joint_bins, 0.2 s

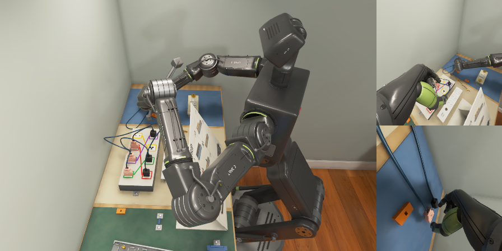R joints 83 -1 -119 49 44 -77 52, 654 -137 847, 3 -74 -68, 100 4 1, 29, tips 15 16 124, 15 77 125, 6 44 75, -10 41 65, -21 39 59. L joints 144 80 -107 123 114 -69 52, 367 221 1192, -7 -50 -86, -99 12 1, 23, tips 15 -21 124, 15 -74 126, 6 -43 75, -10 -40 66, -21 -39 59. Torso joints 410. Base. Camera -23 814 1768, 31 -65 -70, -90 -44 1

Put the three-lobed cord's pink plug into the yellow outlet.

126 126 128 125 127 129 128 77 128 128 128 128 128 128 128 128 128 128 128 128 128 128 128 128 128 128 128 128 128 128 60 128 128 128 128 128 128 128 128 128 128 128 128 128 128 128 128 128 128 128
